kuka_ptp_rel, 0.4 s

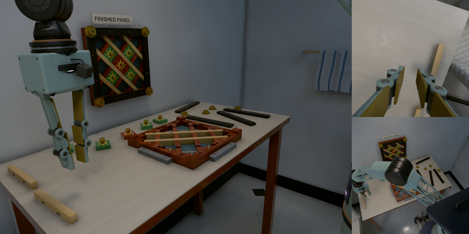R joints -47 44 84 -1 52 38, 634 636 107, 0 -2 -100, -17 99 -1, 28. Torso joints 23. Base. Camera 92 876 359, 64 -71 -29, -75 -66 -3

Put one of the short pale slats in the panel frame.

PTP_REL {A1 -2.61, A2 4.31, A3 -6.85, A4 0.01, A5 2.69, A6 7.04}
